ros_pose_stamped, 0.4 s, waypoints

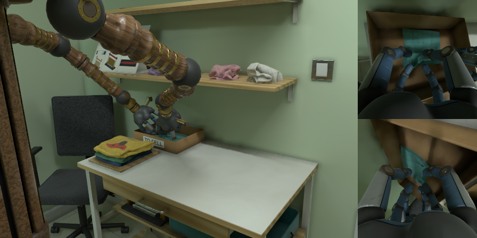R 879 153 87, 58 34 -74, -71 67 -24, 46, tips 0 -33 179, 32 0 179, 0 33 179, -33 0 179. L 903 268 73, 58 -34 -74, 41 -67 63, 45, tips 0 32 179, 32 0 179, 0 -32 179, -32 0 179. Base. Camera -358 -874 617, 76 59 -28, 61 -79 -4
right_pose: {position: {x: 0.8787, y: 0.1526, z: 0.0870}, orientation: {x: -0.407, y: 0.840, z: 0.030, w: 0.357}}
right_gripper: {position: 0.0459}
right_thumb: {thumb_x: 0.0000, thumb_y: -0.0328, thumb_z: 0.1790}
right_index: {index_x: 0.0324, index_y: 0.0001, index_z: 0.1789}
right_middle: {middle_x: 0.0000, middle_y: 0.0327, middle_z: 0.1789}
right_ring: {ring_x: -0.0325, ring_y: 0.0003, ring_z: 0.1789}
left_pose: {position: {x: 0.9026, y: 0.2675, z: 0.0726}, orientation: {x: 0.882, y: 0.304, z: 0.236, w: 0.273}}
left_gripper: {position: 0.0452}
left_thumb: {thumb_x: 0.0000, thumb_y: 0.0323, thumb_z: 0.1788}
left_index: {index_x: 0.0324, index_y: 0.0000, index_z: 0.1789}
left_middle: {middle_x: -0.0001, middle_y: -0.0325, middle_z: 0.1789}
left_ring: {ring_x: -0.0324, ring_y: 0.0001, ring_z: 0.1787}
base: {forward: 0.0000, left: 0.0000, turn_left: 0.000}

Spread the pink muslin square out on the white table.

right_pose: {position: {x: 0.7873, y: 0.1283, z: 0.1811}, orientation: {x: -0.409, y: 0.798, z: -0.014, w: 0.442}}
right_thumb: {thumb_x: 0.0000, thumb_y: -0.0321, thumb_z: 0.1792}
right_index: {index_x: 0.0326, index_y: 0.0001, index_z: 0.1788}
right_middle: {middle_x: 0.0000, middle_y: 0.0325, middle_z: 0.1789}
right_ring: {ring_x: -0.0318, ring_y: 0.0003, ring_z: 0.1790}
left_pose: {position: {x: 0.8102, y: 0.2765, z: 0.1680}, orientation: {x: 0.854, y: 0.274, z: 0.322, w: 0.303}}
left_gripper: {position: 0.0453}
left_thumb: {thumb_x: 0.0000, thumb_y: 0.0327, thumb_z: 0.1789}
left_index: {index_x: 0.0325, index_y: 0.0000, index_z: 0.1789}
left_middle: {middle_x: 0.0000, middle_y: -0.0326, middle_z: 0.1788}
left_ring: {ring_x: -0.0320, ring_y: 0.0001, ring_z: 0.1788}
